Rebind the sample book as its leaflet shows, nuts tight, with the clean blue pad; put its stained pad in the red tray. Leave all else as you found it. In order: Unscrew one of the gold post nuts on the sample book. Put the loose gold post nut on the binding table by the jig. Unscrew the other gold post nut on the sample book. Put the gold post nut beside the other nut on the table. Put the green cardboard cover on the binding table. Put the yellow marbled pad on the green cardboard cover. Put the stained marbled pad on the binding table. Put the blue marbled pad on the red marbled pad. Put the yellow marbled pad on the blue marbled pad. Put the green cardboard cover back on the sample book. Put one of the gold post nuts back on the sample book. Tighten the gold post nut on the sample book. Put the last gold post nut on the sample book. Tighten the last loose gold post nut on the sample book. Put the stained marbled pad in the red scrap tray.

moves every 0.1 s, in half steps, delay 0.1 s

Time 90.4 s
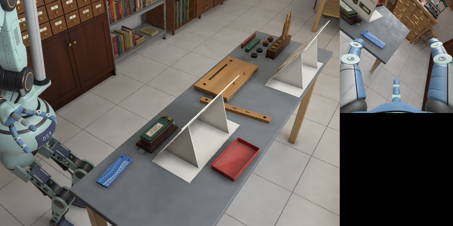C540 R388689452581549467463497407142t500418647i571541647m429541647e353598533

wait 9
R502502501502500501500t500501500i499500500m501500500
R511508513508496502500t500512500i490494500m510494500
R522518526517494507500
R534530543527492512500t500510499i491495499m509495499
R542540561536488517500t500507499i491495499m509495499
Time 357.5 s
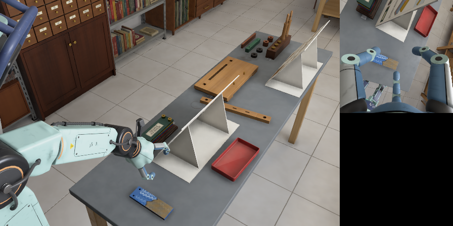C540 R490694423533583546579502438079t500452646i541524647m459524647e432597331

B504495503
B504495502
B504496502
B503497502
B502497502
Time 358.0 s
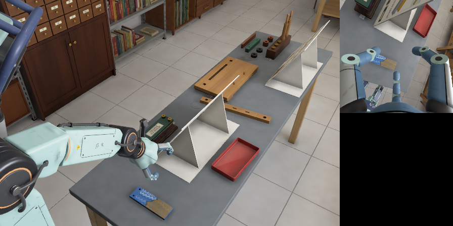C540 R493694423533583546579503439079t500452646i541524647m459524647e435597330

B502498501
B501499501
hold
hold
hold
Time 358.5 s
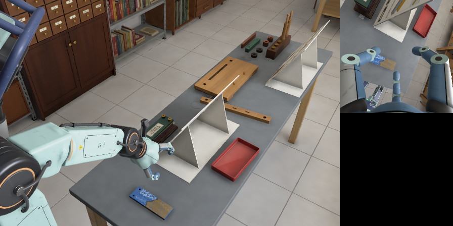C540 R493694423533583546579502439079t500452646i541524647m459524647e436597330

hold
hold
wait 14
R497502501499500502500
R490516501493500505500
R481536506483500511500
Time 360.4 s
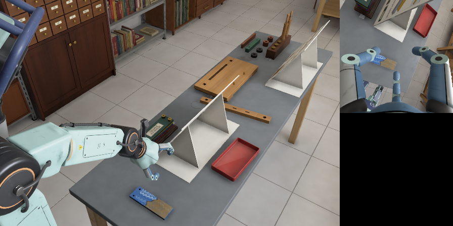C540 R492696423531584544579502439079t500452646i541524647m459524647e437596331

R469562511472498519500
R458578514466498525500
R451588515462498527500
R451594515460498528500
R457598513463498526500
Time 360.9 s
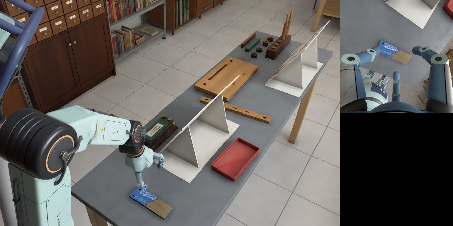C540 R480717425511598515580500440080t500452646i541524647m459524647e450599354

R467598511473498520500
R478592506483498514500
R489576503492500507500
R496554500
R498534499
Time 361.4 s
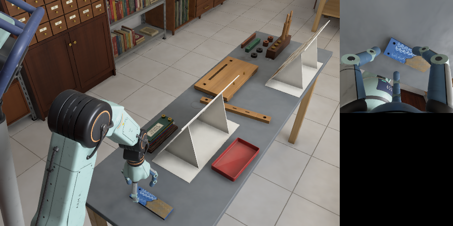C540 R475739426500600499580499440080t500452646i541524647m459524647e459607376

R500516500
hold
hold
hold
R502502501500498500500
R503506504
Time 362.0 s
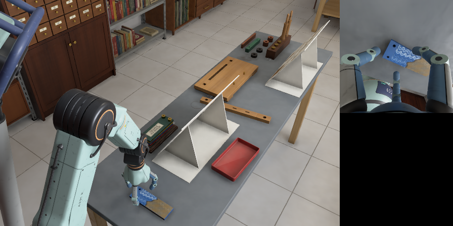C540 R475742426500600500581500441080t500452646i541524647m459524647e460608377

R503508504500498500500
R503510504
R502510501
R500510500
R500510500
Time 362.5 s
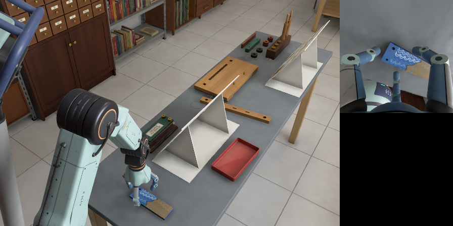C540 R475744427500600500581500442080t500452646i541524647m459524647e461610379

R500512500
R500512500
R500510500
R500510500
R500510500
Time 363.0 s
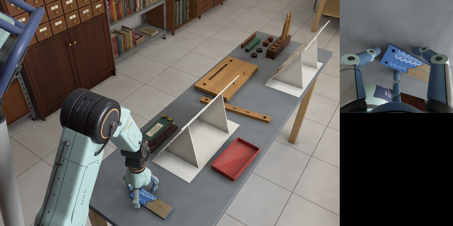C540 R475747427500600500581500442080t500452646i541524647m459524646e462611381

R500500500
hold
hold
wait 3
Rt500505500i496498500m504497500
Rt500512500i490494500m510494500
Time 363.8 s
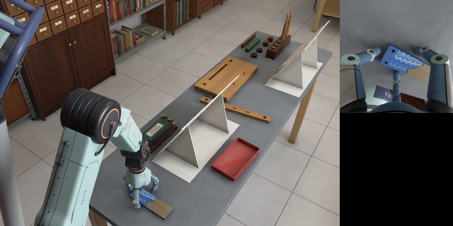C540 R475747427500600500581500442080t500452646i542524647m458524647e462611381

Rt500512500i490494500m510494500
Rt500512500i489494500m510494500
Rt500505500m504498500
Rt500501500i495498499m505498499
Rt500504498i491495497m509495497
